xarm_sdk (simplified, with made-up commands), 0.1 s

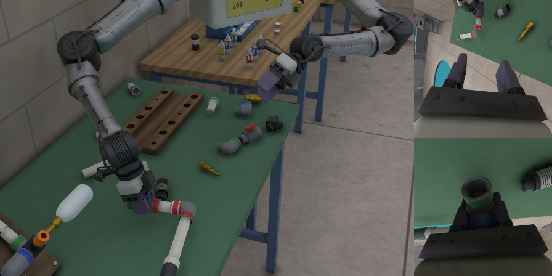R 437 -552 884, 13 23 -97, -77 63 4, 34. L 379 -155 1076, 12 -87 -47, -47 37 -80, 53. Base. Camera 1426 -887 1730, -75 39 -53, 48 88 -3
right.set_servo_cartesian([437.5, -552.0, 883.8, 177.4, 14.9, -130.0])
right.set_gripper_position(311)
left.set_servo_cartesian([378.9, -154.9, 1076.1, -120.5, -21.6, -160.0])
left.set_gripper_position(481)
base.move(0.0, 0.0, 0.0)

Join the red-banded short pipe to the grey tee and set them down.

right.set_servo_cartesian([440.8, -558.7, 855.8, 179.7, 15.6, -129.6])
right.set_gripper_position(0)
left.set_servo_cartesian([379.3, -154.9, 1076.3, -120.5, -21.6, -160.1])
base.move(0.0, 0.1, 0.0)
